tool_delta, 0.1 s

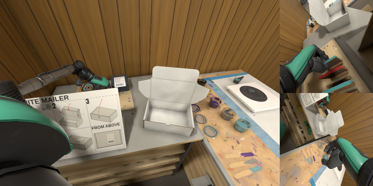R 455 309 82, 18 97 17, -65 -1 76, 25, tips 15 27 124, 21 67 125, 4 66 125, -13 67 122, -27 69 109. L -221 508 544, -1 100 -1, -98 -1 -19, 3, tips 15 -35 125, 21 -53 125, 4 -54 125, -13 -53 122, -28 -52 110. Base. Head 29 40. Camera 602, -1 67 74, 100 2 0

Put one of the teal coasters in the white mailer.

R500500500500500500499t500500500i501501500m500500500r500500500l500500500 L500500480500500500497t502481493i499510496m500504498r501502499l500501500 B500500500
